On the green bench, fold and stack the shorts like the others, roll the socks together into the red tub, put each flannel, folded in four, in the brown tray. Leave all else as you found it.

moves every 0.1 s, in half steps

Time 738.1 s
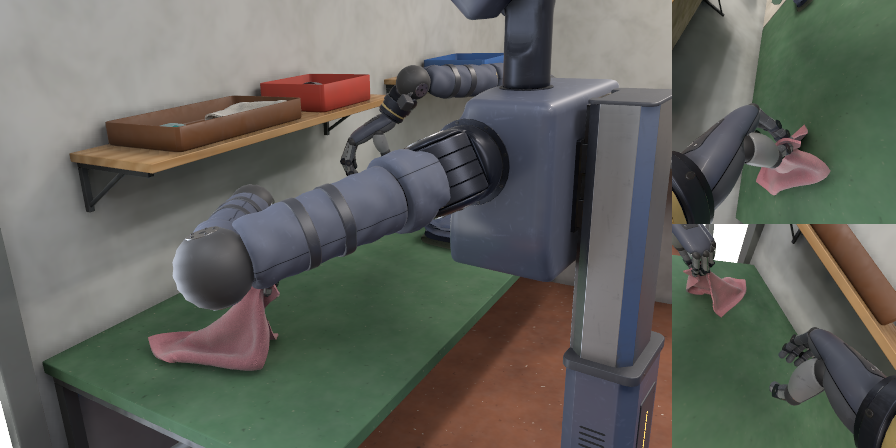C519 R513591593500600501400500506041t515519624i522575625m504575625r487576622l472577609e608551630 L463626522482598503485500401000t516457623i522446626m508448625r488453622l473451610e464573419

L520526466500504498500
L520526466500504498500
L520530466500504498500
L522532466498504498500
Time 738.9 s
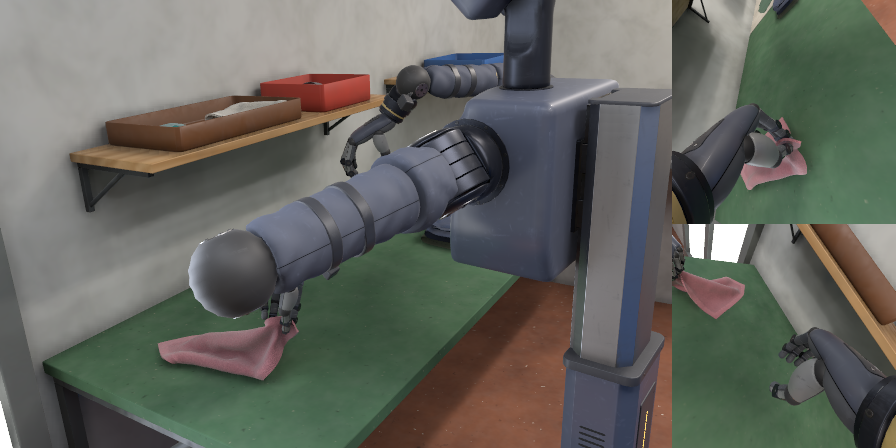C519 R513591594500600501400500506041t515519624i522575625m504575625r487576622l472577609e608551630 L472639507485599503479500402000t516457623i522446626m508448625r488453622l473451610e472570407

L525534473498504498500
L528532476498504498500
L530530478500504498500
L529528480
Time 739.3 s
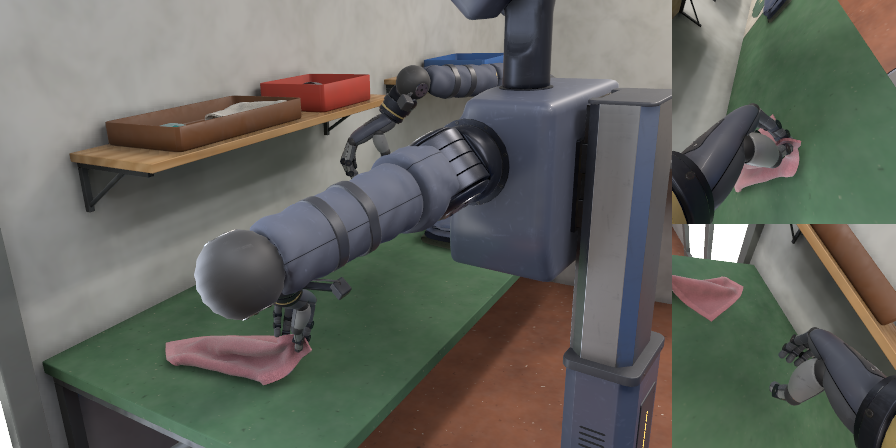C519 R513591594500600501400500506041t515519624i521575625m504575625r487576622l472577609e608551630 L478645502487599504476500403000t516457623i522446626m508448625r488453622l473451610e474569404

L528526484498502498500
L530524486
L531522489498502498500
L531520490500502498500
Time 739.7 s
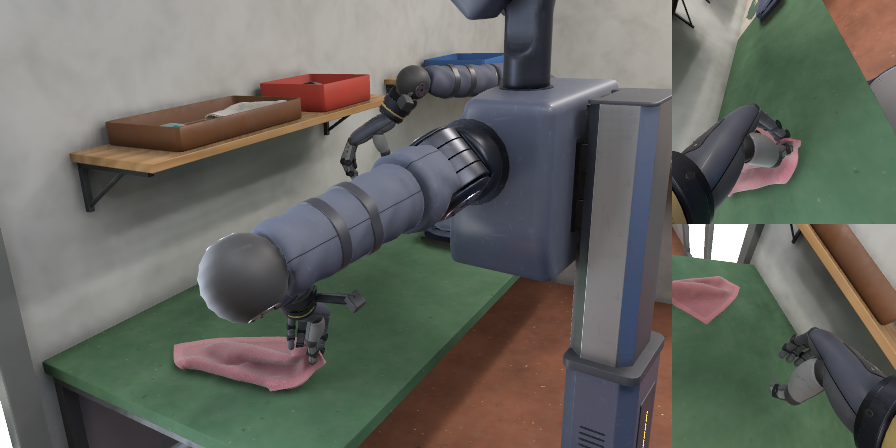C519 R513591594500600501400500506041t515519624i521575625m504575625r487576622l472577609e608551630 L484649499488599503475500403000t516457623i522446626m508448625r488453622l473451610e475570403

L531518490500502498500
L528518492498502498500
L528518494498502498500
L528516494500502498500
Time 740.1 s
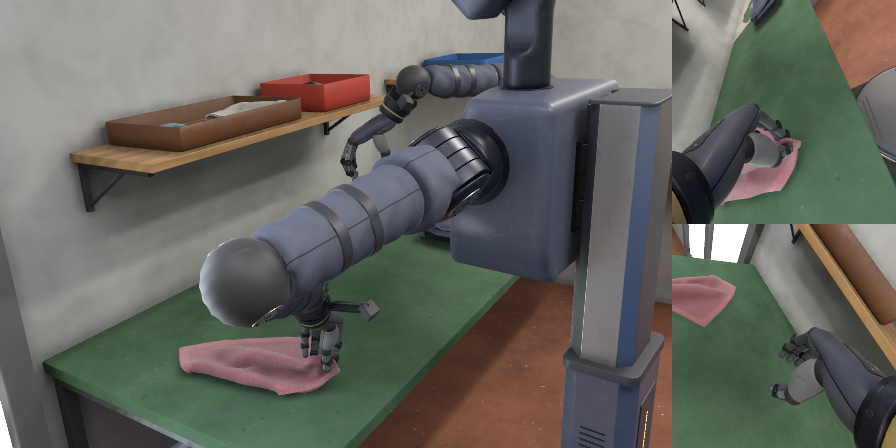C519 R513591594500600501400500506041t515519624i522575625m504575625r487576622l472577609e608551630 L491653498489599503473500404000t516457623i522446626m508448625r488453622l473451610e476571403

L517512496
hold
hold
hold
L500506500t504465479i497525487m497511493r500499500l500499500
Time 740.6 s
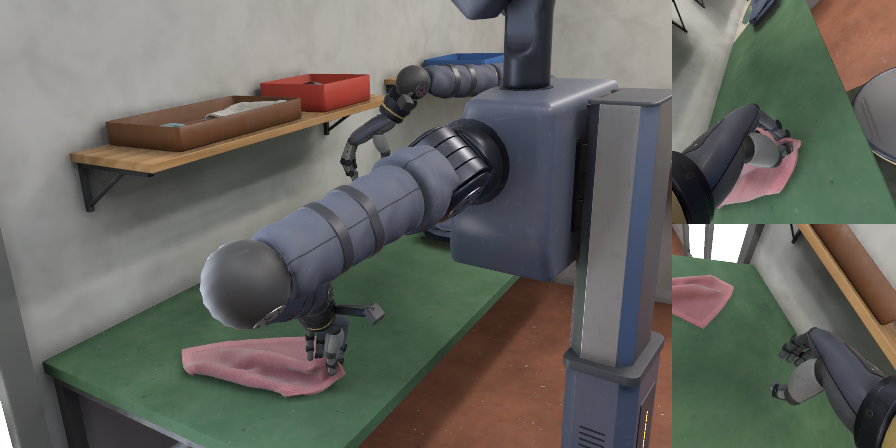C519 R513591594500600501400500506041t515519624i521575625m504575625r487576622l472577609e608551630 L492654497490599503473500404000t516457623i522446626m508448625r488453622l473451610e476572403

L500510500t502480490i498514493m497506496r500496500l499495500
L502510500t499506500i500494499m496492500r499482502l499487500
L502508500t499507501i499497499m497495500r500490500l500490500
Lt499517502i498488499m497487500r500488499l500489500
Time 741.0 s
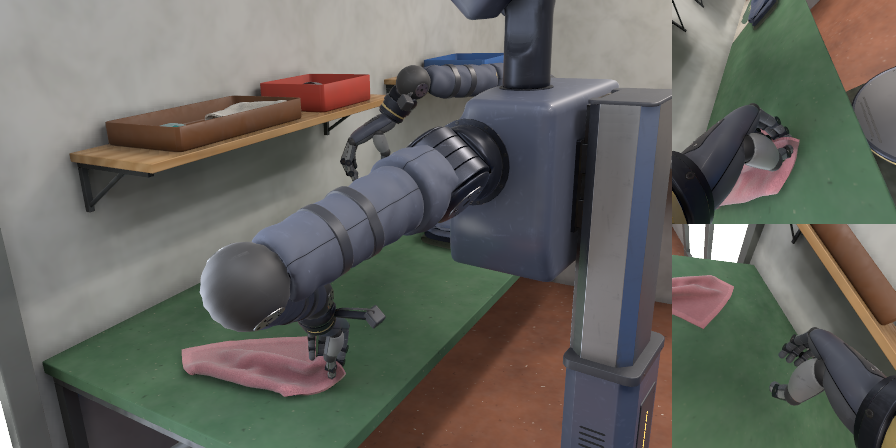C519 R513591594500600501400500506041t515519624i522575625m504575625r487576622l472577609e608551630 L492655497490599503473500404004t515462623i521442625m505442625r487440623l472440610e476573403

Lt499524502i498482499m498483500r501490499l500488500
L500502500t500516501i500485500m499486500r500491499l499486500
Lt500508500i500493500r500490500l501490500
Lm501498500l501494499
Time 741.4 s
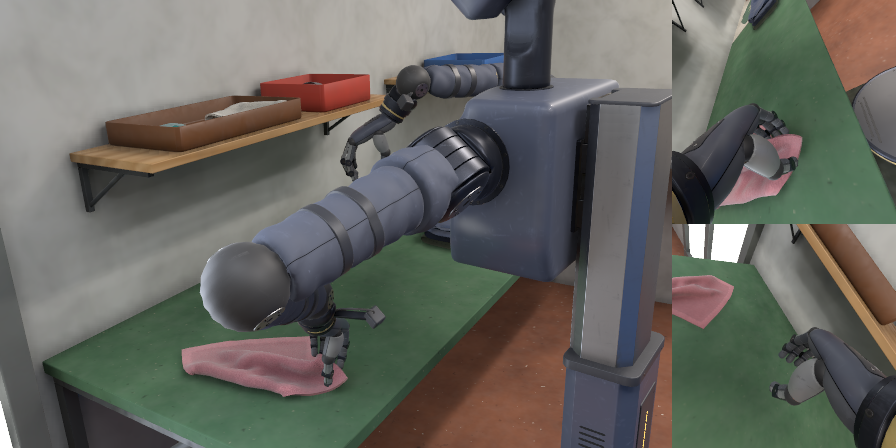C519 R513591594500600501400500506041t515519624i522575625m504575625r487576622l472577609e608551630 L492655497490599503473500404038t515480625i521427625m503427625r488429622l472426610e476573403

Lr500496500
Ll500499500
L500500500
L502492498
L505480497
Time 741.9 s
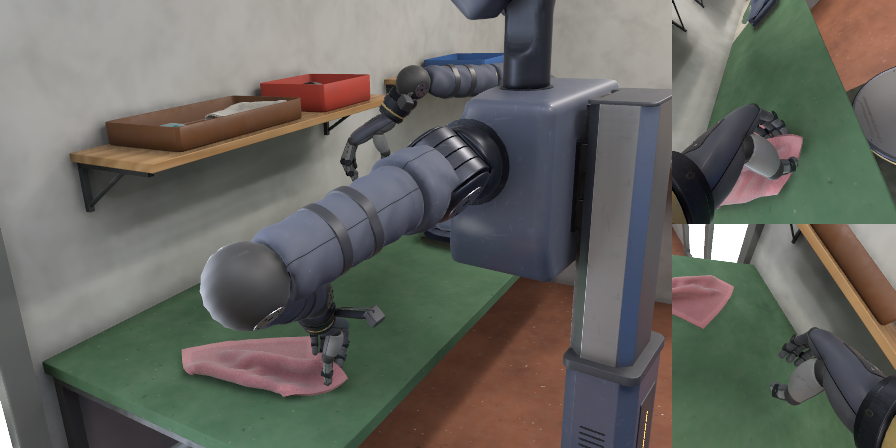C519 R513591594500600501400500506041t515519624i522575625m504575625r487576622l472577609e608551630 L492654497490599503473500404038t515480624i521427625m504427625r488426622l473424609e476572403

L505468497
L502458498
L498448500
L492444500
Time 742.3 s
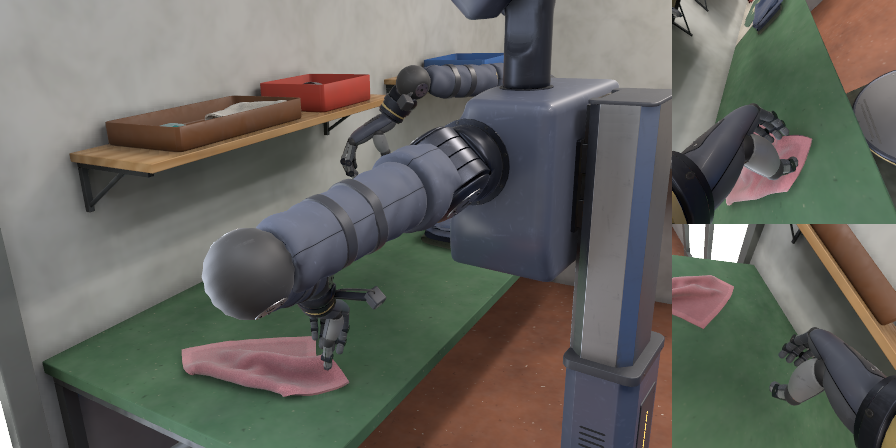C519 R513591594500600501400500506041t515519624i521575625m504575625r487576622l472577609e608551630 L492645497490599503473500404038t515480624i521427625m504427625r488426622l473424609e478567401

L494462499
hold
hold
hold
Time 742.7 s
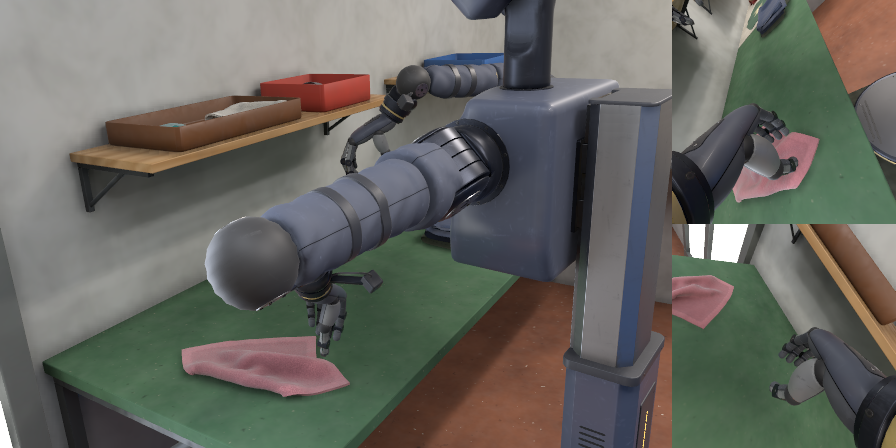C519 R513591594500600501400500506041t515519624i522575625m504575625r487576622l472577609e608551630 L491640497490599503473500404038t515480624i521427625m504427625r488426622l473424609e479564399

hold
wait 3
R495508493500504500500 L481492510498496498500
R492514488500510500500i499499500r500499500 L459484518499494496500
R489518485500512500500t500501500m500499500 L446480521499492496500
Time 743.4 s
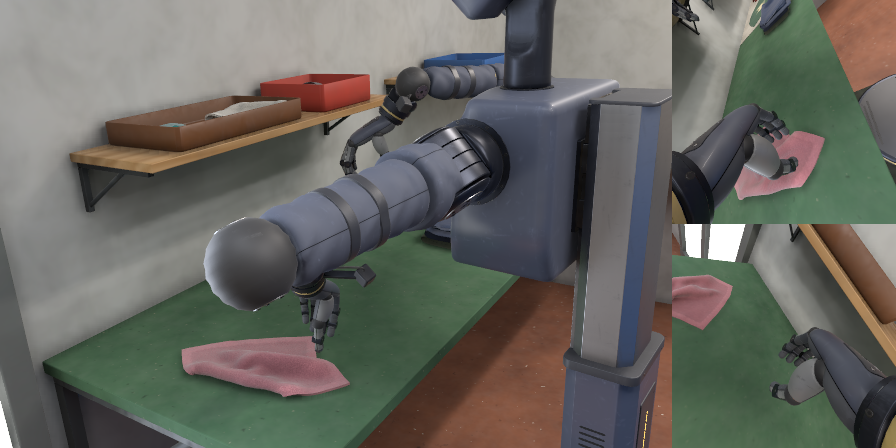C519 R512592592500600501400500510041t515519624i521575625m504575625r487575622l472577609e607551630 L488638498491600502475500403038t515480624i521427625m504427625r488426622l473424609e478565400

R487520483500512500500t500500501l500499500 L442482520499492496500
R488522481500512500500t500505500i500497500m500498500 L442482522499492496500
R488524479500512500500t500501500i500499500m500499500 L442482522499492496500
R486526479498514500500i501500500 L441484524499490496500
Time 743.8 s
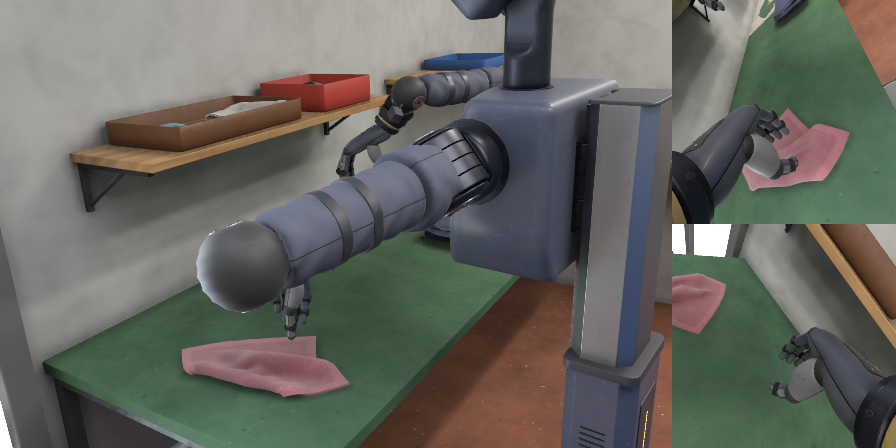C519 R510596588500600501402500519036t515521624i521572625m504574625r487575622l472577609e600551630 L475634503495600501481500402038t515480624i521427625m504427625r488426622l473424609e475566403

R482528478498514500500t500499500i500501500r500499500l500499500 L441488526499490494500
R481530475500514502500 L439492527499490494500e478506526
R480534471500516502500 L440496530499488494500
R478536469500522500500 L442498532498490498500
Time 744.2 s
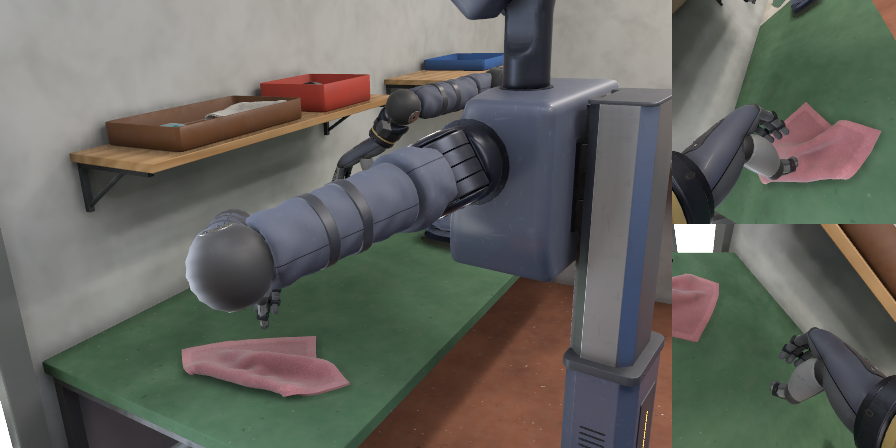C519 R506602583500600500404500530038t515520624i521573625m504573625r487574622l472576609e591553629 L462631509500600500489500401038t515480624i521427625m504427625r488426622l473424609e471569408

R475538466500528500500 L444504532500492500500
R471542463500532500500e419504478 L444508532500492500500
R468548460500532500500 L444512532500492500500
R466550458502534500500 L444514532500492500500e480512536
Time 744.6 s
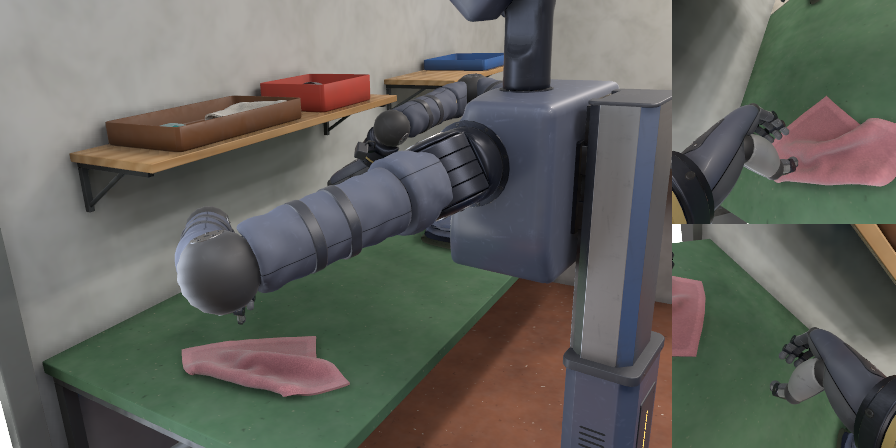C519 R501610576500600500412500547038t515520624i521573625m504573625r487574622l472576609e574556625 L452632515500600499494499400038t515480624i521427625m504427625r488426622l473424609e466574416

R465552453502534500500 L446516533502492500500e479504538
R463554453500534500500 L450520532500492502500e481508539
R463556453500534500500 L452524530500492502500
R465556455500534500500 L455524529500492500500
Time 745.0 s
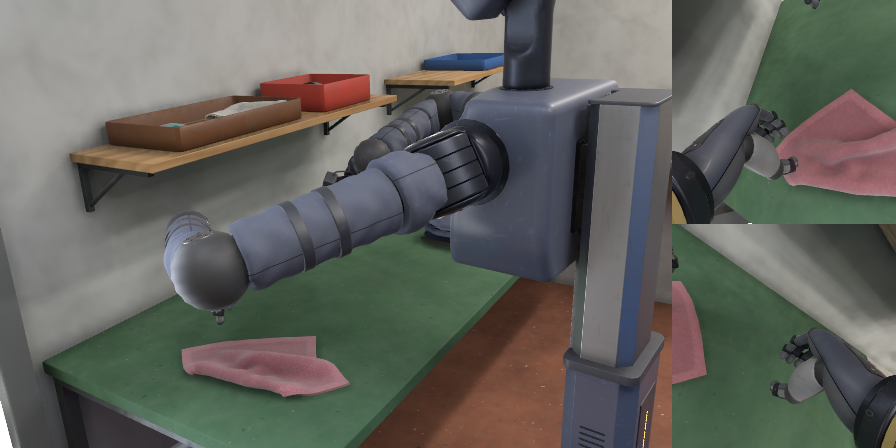C519 R492622565500600500429500570038t515520624i521573625m504573625r487574622l472576609e555564614 L439636523500600499501499400038t515480624i521427625m504427625r488426622l473424609e462576425

R467556456500532500500 L457524527502492500500
R468554458500530500500 L459524526502492502500
R470554460500530500500 L464524523500494502500
R471552463500526500500 L469526522500496500500
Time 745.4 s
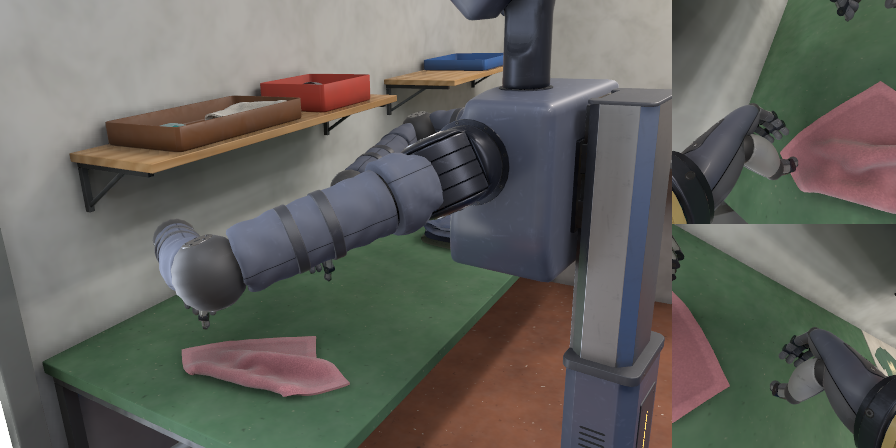C519 R486632557500600500445500583038t515520624i521573625m504573625r487574622l472576609e543574601 L431640527500600500506500400038t515480624i521427625m504427625r488426622l473424609e460580432

R473552463500522500500 L472528523500496500500
R475550466502520502500 L475530521500496502500
R476550468502520502500e483550449 L479532520500496502500
R480548471500518500500e489558448 L482534518
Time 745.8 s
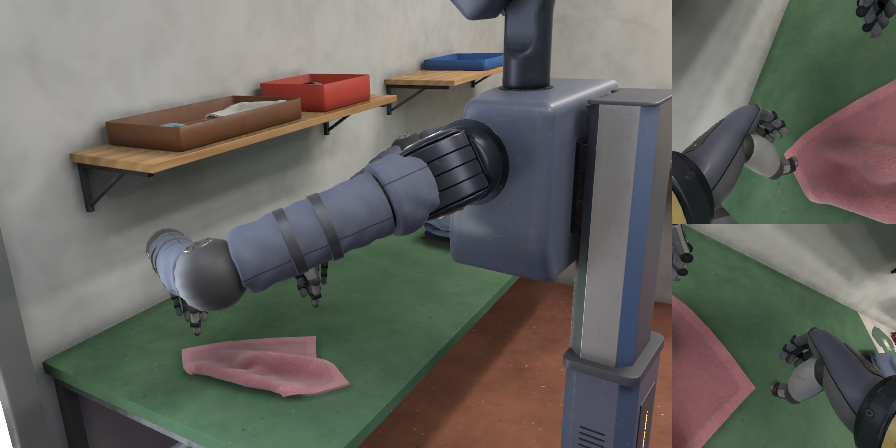C519 R480643550500600500460500591038t515520624i521573625m504573625r487574622l472576609e537583589 L425646532500600500508500400038t515480624i521427625m504427625r488426622l473424609e458584439

R480548471500518500500e493556447 L483534519502496500500
R479546473500518502500e496552446 L484532517
R481544475500516502500e497546448 L486532515500496502500
R491528486e499524469 L492520508
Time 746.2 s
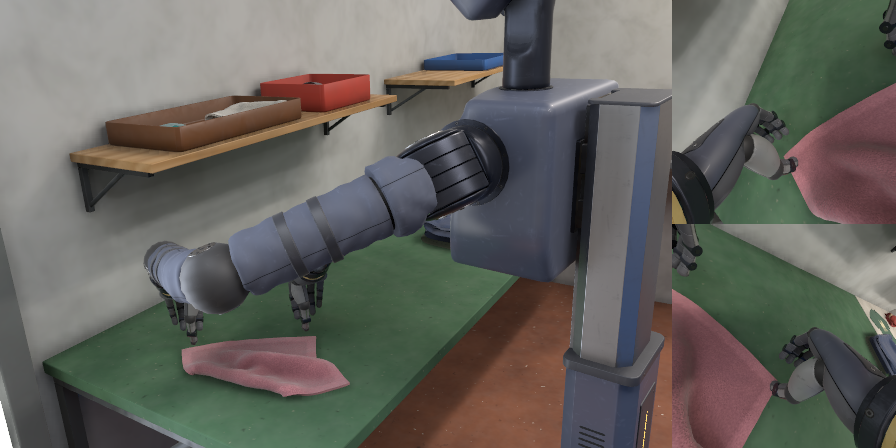C519 R475653543500600500474500596038t515520624i521573625m504573625r487574622l472576609e536596577 L421654536500600500511500401038t515480624i521427625m504427625r488426622l473424609e458587445

R497510495e498506489
R500502500500500500500 L500502500
hold
hold
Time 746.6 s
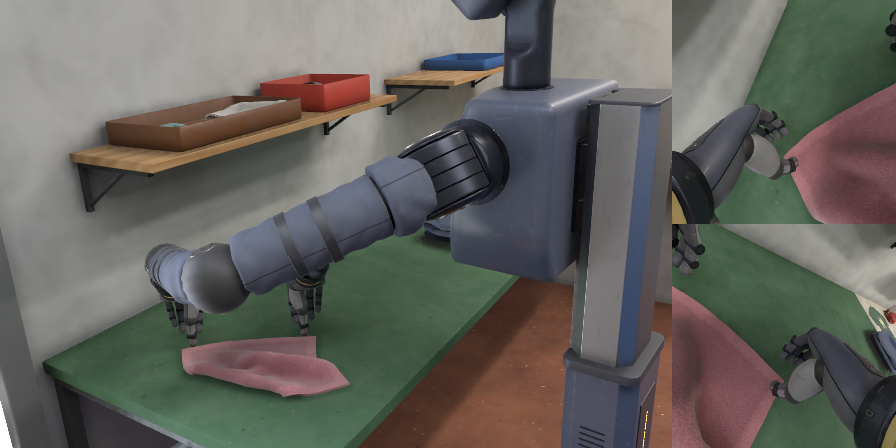C519 R475655542500600500475500597038t515520624i521573625m504573625r487574622l472576609e536597575 L421655536500600500512500401038t515480624i521427625m504427625r488426622l473424609e458588445

hold
hold
hold
L500500502
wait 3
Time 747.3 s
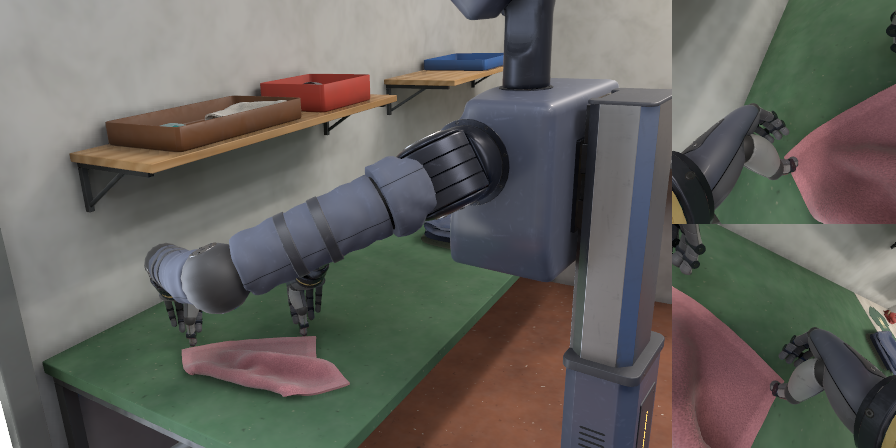C519 R475655542500600500475500597038t515520624i521573625m504573625r487574622l472576609e536597575 L421654537500600500512500401038t515480624i521427625m504427625r488426622l473424609e458588445

R502518500 L498518500
R502530502 L498532500
R502526502 L498526500
L498508500
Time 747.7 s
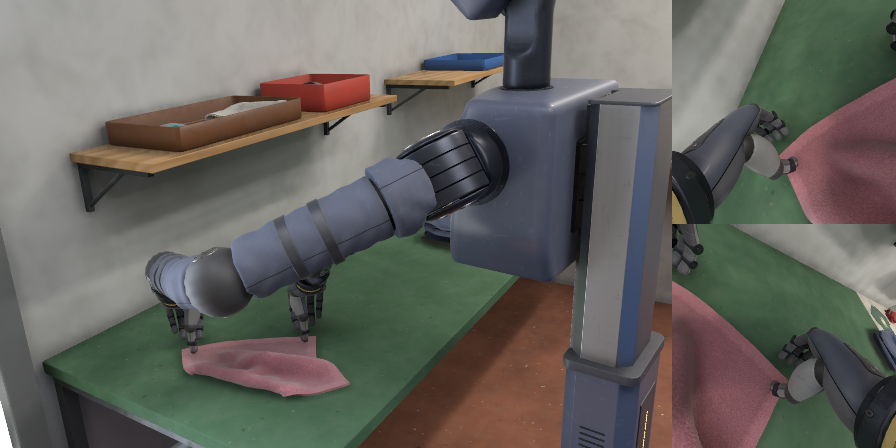C519 R475658543500600500475500597038t515520624i521573625m504573625r487574622l472576609e537599575 L421659536500600500512500401038t515480624i521427625m504427625r488426622l473424609e459590447

hold
hold
hold
hold
